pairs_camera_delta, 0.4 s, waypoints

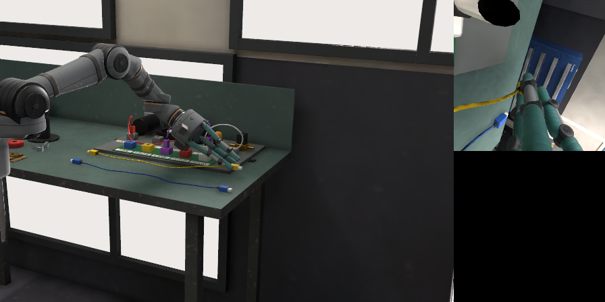R 17 32 1651, 78 61 -18, 59 -60 54, 21. Base. Camera 555, 3 -96 -29

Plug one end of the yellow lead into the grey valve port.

position x=-58 y=-13 z=-128 rotation rx=+19.3 ry=+14.1 rz=-0.7 grip=-21
